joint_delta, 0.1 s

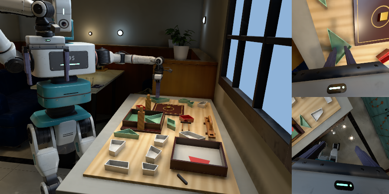R joints 156 29 -136 100 -38 83 -136, 401 -183 323, 0 0 -100, 0 -100 0, 128. L joints 100 132 -98 98 -97 91 8, 102 665 62, 0 0 -100, 66 -75 0, 32. Torso joints 352. Base. Camera 1326 -443 519, -75 61 -27, 62 78 4

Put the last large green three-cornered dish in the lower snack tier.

L500503491505494489503500 B500500500
